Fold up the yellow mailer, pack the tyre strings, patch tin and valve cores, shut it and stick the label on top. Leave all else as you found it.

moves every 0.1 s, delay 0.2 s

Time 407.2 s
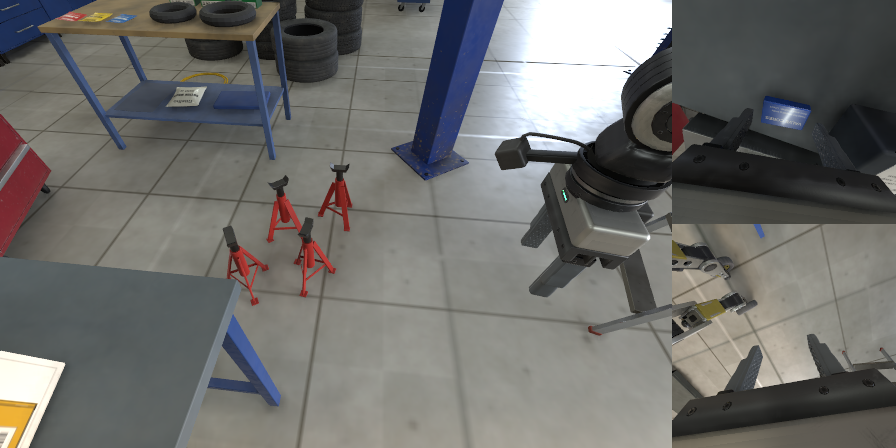C549 R563584303500600500525500597063e623520265 L308622245473596496514500401083e374529212 E500549

hold
hold
L500500500500500500496
hold
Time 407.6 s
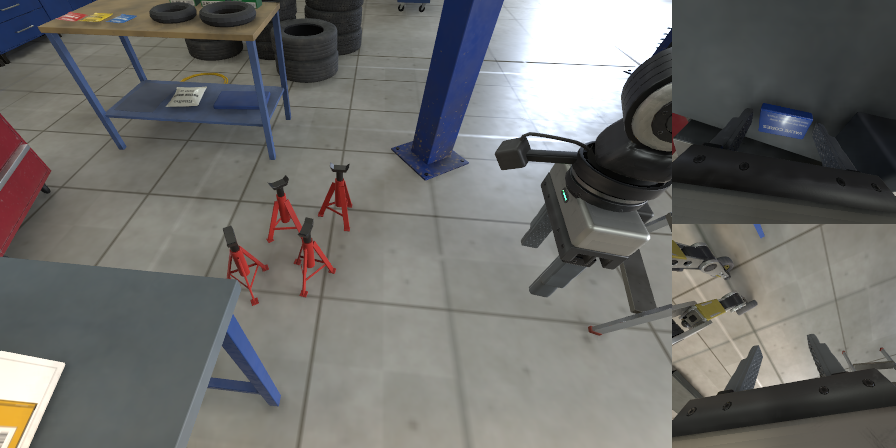C549 R563584303500600500525500597063e623520265 L308625245472596496514500401083e373530215 E500549

L500500500500500500496
hold
L500500500500500500496
hold
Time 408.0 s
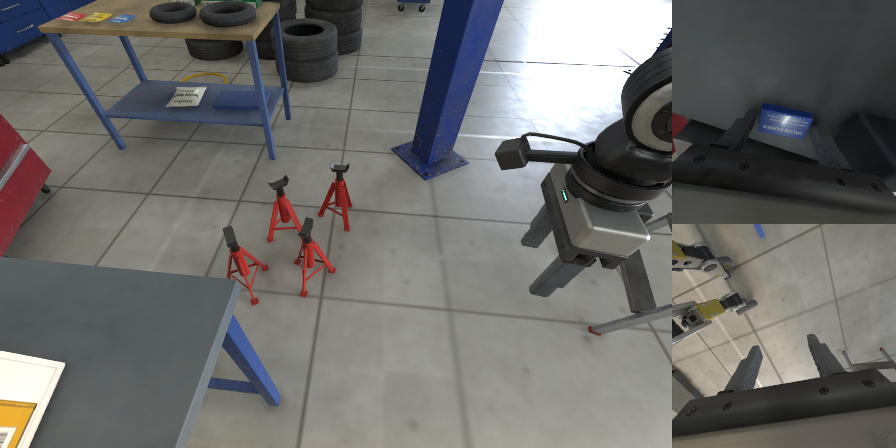C549 R563584303500600500525500597063e623520265 L308625245472596496514500401075e373530215 E500549

L500500500500500500496
hold
L500500500500500500496
hold
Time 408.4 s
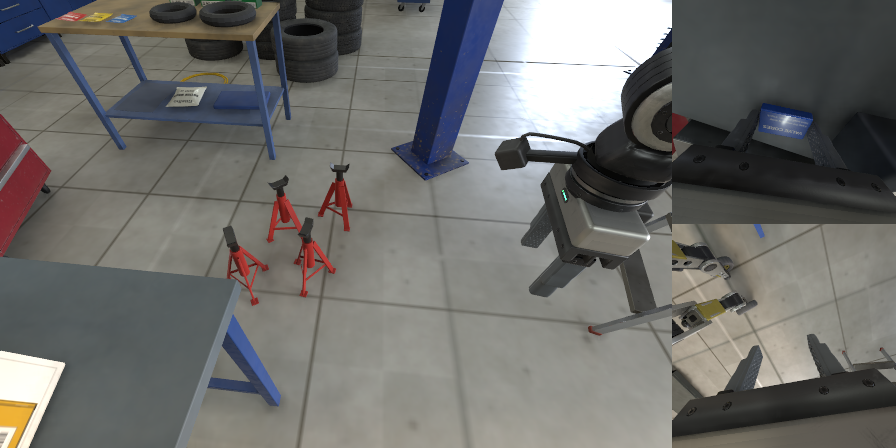C549 R563584303500600500525500597063e623520265 L308625245472596496514500401067e373530215 E500549

L500500500500500500496
hold
L500497500
L500483500500500499500
L500466500e506492481
L501454504500500500500e506490480
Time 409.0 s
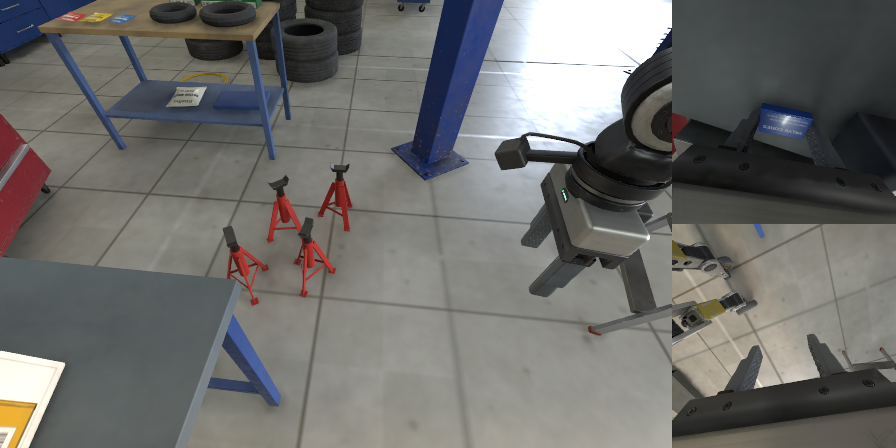C549 R563584303500600500525500597063e623520265 L308624245472596496514500401065e373530215 E500549

L502449511e506489484
L503454524
L504461536
L505469545
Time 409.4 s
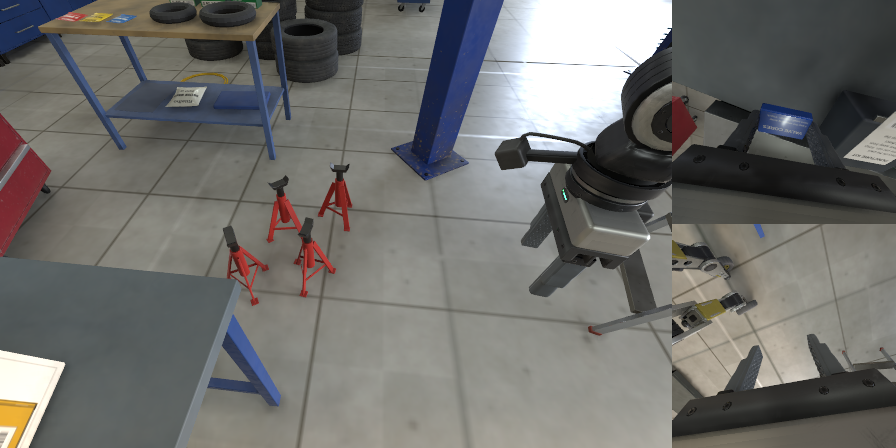C549 R563584303500600500525500597063e623520265 L309607247473596496514500401065e375526207 E500549

L506474548500501500500
L508476550
L510478550
L515481549
